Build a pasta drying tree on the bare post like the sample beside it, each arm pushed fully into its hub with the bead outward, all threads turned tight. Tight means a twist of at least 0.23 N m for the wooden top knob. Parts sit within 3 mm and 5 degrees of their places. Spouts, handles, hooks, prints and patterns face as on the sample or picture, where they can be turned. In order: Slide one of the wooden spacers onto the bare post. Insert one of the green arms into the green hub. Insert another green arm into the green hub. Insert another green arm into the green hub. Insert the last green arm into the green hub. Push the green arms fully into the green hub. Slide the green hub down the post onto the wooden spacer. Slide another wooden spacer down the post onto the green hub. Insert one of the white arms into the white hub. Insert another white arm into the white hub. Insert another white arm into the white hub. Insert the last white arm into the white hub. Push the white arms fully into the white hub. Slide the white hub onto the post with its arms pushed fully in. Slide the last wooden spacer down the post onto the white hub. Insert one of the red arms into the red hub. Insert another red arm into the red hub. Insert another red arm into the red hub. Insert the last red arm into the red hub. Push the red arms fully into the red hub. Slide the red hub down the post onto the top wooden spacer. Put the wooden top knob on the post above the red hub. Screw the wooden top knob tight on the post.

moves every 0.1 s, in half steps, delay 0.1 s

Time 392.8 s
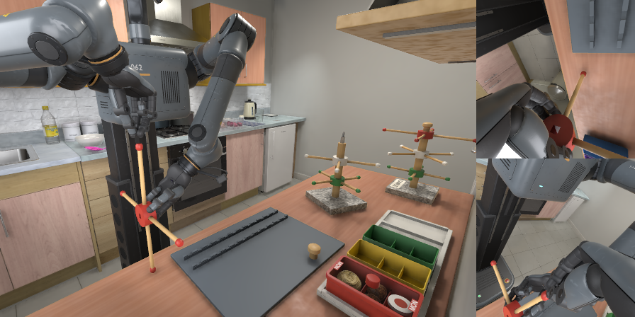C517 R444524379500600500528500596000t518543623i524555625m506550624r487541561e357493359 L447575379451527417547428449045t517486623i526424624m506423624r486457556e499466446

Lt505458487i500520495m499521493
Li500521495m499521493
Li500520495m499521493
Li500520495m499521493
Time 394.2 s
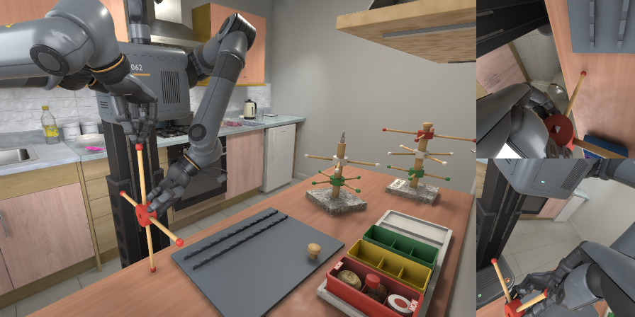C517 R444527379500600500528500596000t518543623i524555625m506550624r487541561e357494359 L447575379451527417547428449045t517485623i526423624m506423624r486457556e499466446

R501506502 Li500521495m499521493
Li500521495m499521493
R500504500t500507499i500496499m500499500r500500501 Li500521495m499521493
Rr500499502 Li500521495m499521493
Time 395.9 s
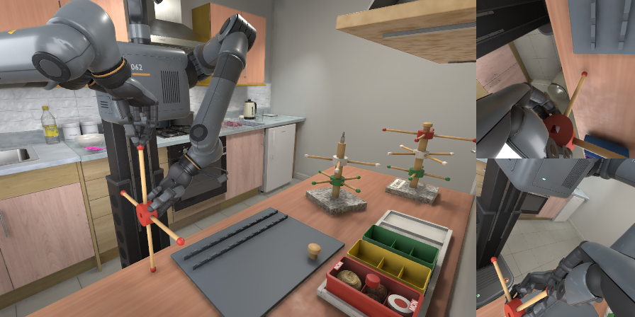C517 R445529380501600500528500596000t518547623i524558626m506549623r487541563e357495359 L448575380451526417547428449045t517485623i526423624m506423624r486457556e499466446

R500536494t500510496m500496498 L503504497i500521496m499521493
R500536494 L503504497i500521496m499521493
R500536494t500511495i499489496m500495497 L501504498i500521495m499521493
R498534494t501512495r500500499 Li500521495m499521493
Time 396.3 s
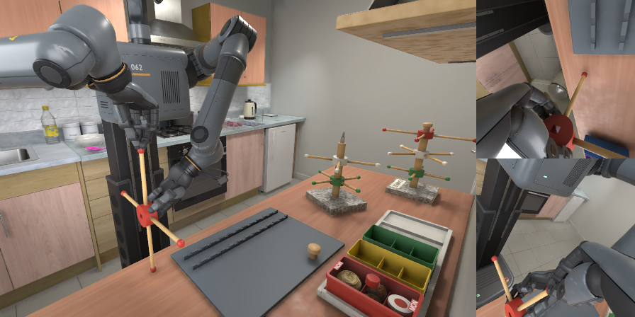C517 R445531379501600500528500596000t518548622i524558626m506549623r487541562e356496359 L448576380451526417548428449045t517485623i526423625m506423624r486457556e500467446

R498532494 L501502498i500521495m499521493
Rt501514494i499488495m500494497 Li500521495m499521493
Li500521495m499521493
Rt501516493i499486495m500493497r500501499 Li500521495m499521493
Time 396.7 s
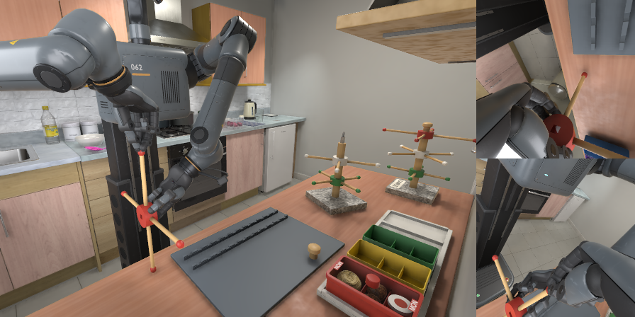C517 R445532379501600500528500596000t518548622i525558626m506549623r487541562e356496359 L448576380451526417548428449045t517485624i526423625m506423624r486457556e500468446

Li500521495m499521493
Rt502517492m500492496 Li500521495m499521493
Rt502518492i499484494 Li500521495m499521493
Li500521495m499521493
Rt502519491m500492496r500500499 L503500495i500521495m499521493
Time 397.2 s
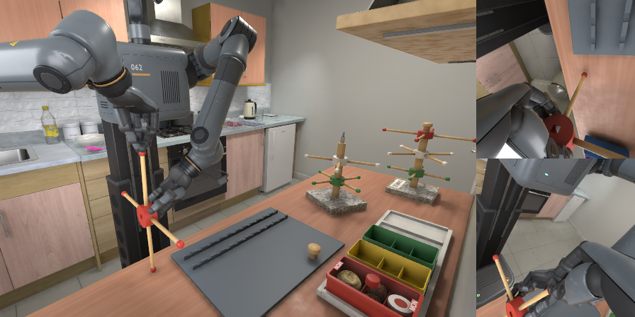C517 R445533379501600500528500596000t518549622i525559626m506547623r487542561e356496359 L448576380451526417548428449045t517485624i526423625m506423624r486457556e500468446

R499522496t503520490i499483493 L502502493i500521495m499521493
Li500521495m499521493
Rt501505497i499491497m500499500 L503500497i500521495m499521493
Rt501506497i499491497m500499499r500500501 Li500521495m499521493
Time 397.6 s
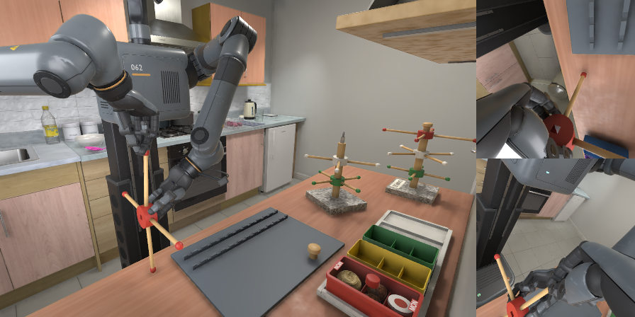C517 R445535379500600500528500596000t518549622i524557625m506547623r487542560e356496359 L448576380451526417548428449045t517485623i526423625m506423624r486457556e500468446

Rt501508496i499490496m500498498 Li500521495m499521493
Rt501515493i499487495m500495497 Li500521495m499521493
Rt502520490i499485494m500493496 L498500501i500521495m499521493
Rt503522488i499483493m500492495r500500499 Li500521495m499521493
Rt502518491i499485494m500494496r500501497 Li500521495m499521493
Rt501511494i499490496m500497498 Li500521495m499521493
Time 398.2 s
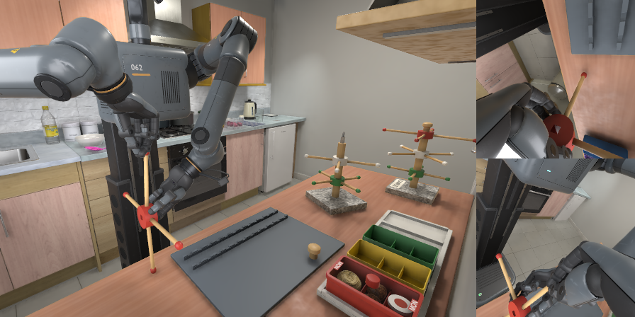C517 R445535379500600500528500596000t518549621i524557625m506546622r487542561e356497359 L448576379451526417548428449045t517485623i526423625m506423624r486457556e500468446

Rt500503498i499494498m500501501r500501497 Li500521495m499521493
Rt499496500i500498499m500504502r500501498 Li500521495m499521493
R500498500m500504502r500500499 Li500521495m499521493
R500494500t499497500i500498500r500499502 Li500521495m499521493
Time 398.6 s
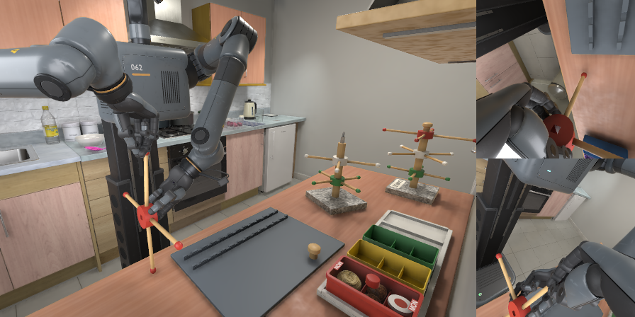C517 R445535379500600500528500596000t518547621i524557625m506547622r486543557e356497359 L448576379451526417548428449045t517485623i526423625m506423624r486457556e500468446

R499484498i500498500r500499503 Li500521495m499521493
R499476498r500499503 Li500521495m499521493
R500468500m500504502r500499502 Li500521495m499521493
R501466504 Li500521495m499521493
